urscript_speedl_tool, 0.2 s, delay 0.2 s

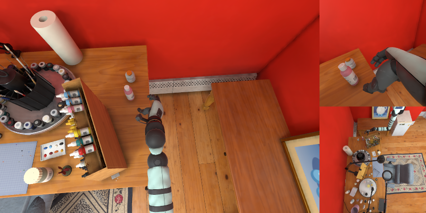R -72 703 289, -58 66 48, 63 0 78, 64, tips 15 7 125, 24 86 125, 5 86 126, -11 40 66, -27 38 59. Base. Camera 813, 0 93 36, 100 0 0

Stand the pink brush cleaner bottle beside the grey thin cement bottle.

speedl(in_tool([-0.007, -0.005, -0.033, -0.04, 0.05, 0.04]), a=5)
rq_move(85)
set_thumb([0.000, 0.000, 0.000])
set_index([0.000, 0.000, 0.000])
set_middle([0.000, 0.000, 0.000])
set_ring([0.000, 0.000, 0.000])
set_little([0.000, 0.000, 0.000])
set_base([0.000, 0.000, 0.00])
